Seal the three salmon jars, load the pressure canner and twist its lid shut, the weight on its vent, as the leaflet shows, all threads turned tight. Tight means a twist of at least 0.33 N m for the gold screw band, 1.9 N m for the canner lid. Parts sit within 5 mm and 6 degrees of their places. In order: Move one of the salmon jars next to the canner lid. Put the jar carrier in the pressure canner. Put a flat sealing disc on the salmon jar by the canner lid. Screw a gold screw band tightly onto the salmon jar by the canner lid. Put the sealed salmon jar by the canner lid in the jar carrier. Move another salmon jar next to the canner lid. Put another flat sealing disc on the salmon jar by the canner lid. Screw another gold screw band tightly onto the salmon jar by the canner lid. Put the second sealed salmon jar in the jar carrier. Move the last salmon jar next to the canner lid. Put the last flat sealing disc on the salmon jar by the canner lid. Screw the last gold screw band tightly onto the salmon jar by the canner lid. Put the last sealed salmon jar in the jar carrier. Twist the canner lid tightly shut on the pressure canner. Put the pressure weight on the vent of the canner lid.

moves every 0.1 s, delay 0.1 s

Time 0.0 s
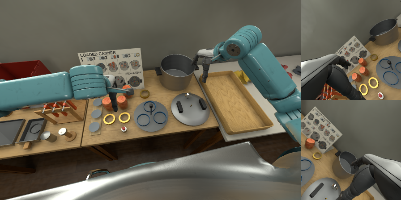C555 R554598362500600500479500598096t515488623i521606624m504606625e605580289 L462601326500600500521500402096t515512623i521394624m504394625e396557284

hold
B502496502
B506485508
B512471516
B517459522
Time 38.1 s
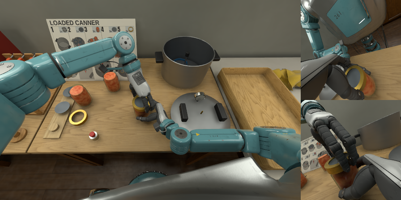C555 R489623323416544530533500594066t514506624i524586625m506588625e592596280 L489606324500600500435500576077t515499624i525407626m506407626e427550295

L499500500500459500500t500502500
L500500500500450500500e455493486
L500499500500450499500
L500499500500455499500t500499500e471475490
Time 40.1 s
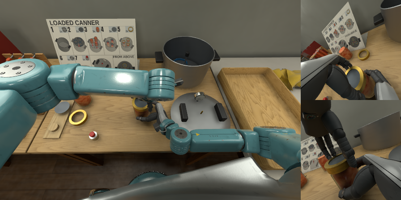C555 R489623323416544530533500594066t514506624i524586625m506588625e592596280 L489606324501600500575500434085t515503624i524403626m506403626e437551296

L500500500500497500500
hold
hold
L500500500500501500500t500497500i500502500m500502500
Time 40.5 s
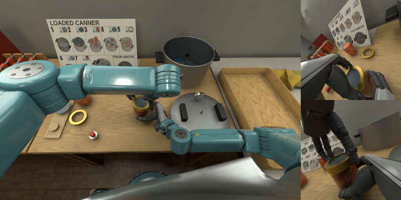C555 R489623323416544530533500594066t514506624i524586625m506588625e592596280 L489606324500600500583500444085t515503624i524403626m506403626e439551296

Lt500491500i500508500m500508500
L500500500500501500500t500489500i500511500m500512500
Lt500496500i500501500m500502500
L500500500500501500500t500486500i500504500m500505499
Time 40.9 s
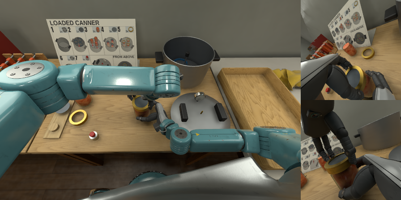C555 R489623323416544530533500594066t514506624i524586625m506588625e592596280 L489606324500600500582500443072t515497624i524410626m506410626e439551296

L500500500500503500500t501474499i499510501m500510499
L500500500500513500500t501468497i499515500m500515498
L500500501500526500500e482487502
L499500501500539500500t501467495i499517499m500516497e472479501
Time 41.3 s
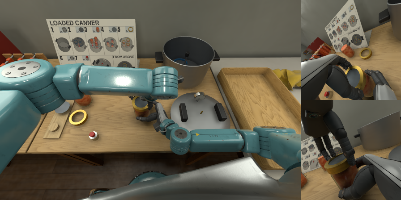C555 R489623323416544530534500594066t514506624i524586625m506588625e592596280 L489606323500600500574500432069t516494625i524411626m506410625e437550296

L499501501500547500500i499516499
L499501501500551500500m500516498e458482494
L499500500500552500500
L500500500500552500500e458486488
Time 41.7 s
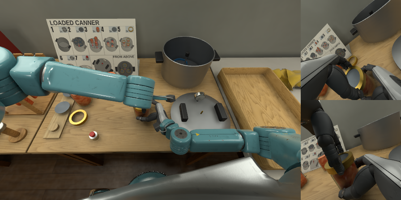C555 R489623324416544530534500594066t515506624i524586625m506588625e592596280 L489606324500600499515499401069t516495625i524412626m506411625e423542296

L500501501500552500500
L499501501500552500500e469485487
L499501500500551499500t501468496i499514500m500514498
L500501501500543499500
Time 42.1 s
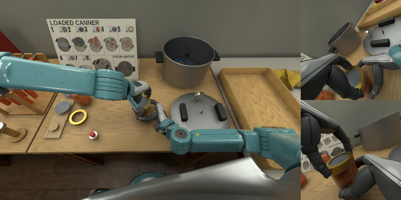C555 R489623323416544530534500594066t514506624i524586625m506588625e592596280 L489606323499600499443499418069t516495625i524411625m506411625e408536291

L500501501500534499500t500470496
L500501501500530500500
L500501502500529500500
L500500502500529500500e499517501
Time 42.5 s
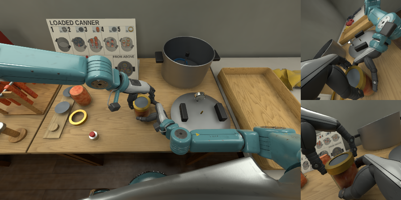C555 R489623323416544530534500594066t515506624i524586625m506588625e592596280 L489606323499600500410499456069t516495625i524411626m506411625e406530289

L500500501500529499500e497537500
L500500501500530499500e499543499
L500500501500530499500t499470497i499514500
L501500500500530500500t499471497m500513499
